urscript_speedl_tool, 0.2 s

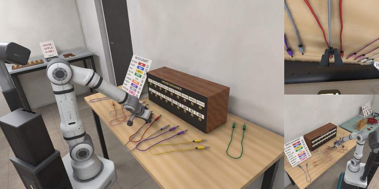R -31 642 978, 33 82 47, -81 0 58, 12. Base. Camera 682, -5 43 90, 99 11 0

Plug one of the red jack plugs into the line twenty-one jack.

speedl(in_tool([0.049, 0.032, 0.054, -0.11, -0.03, -0.12]), a=5)
rq_move(255)
set_base([0.000, 0.000, 0.00])
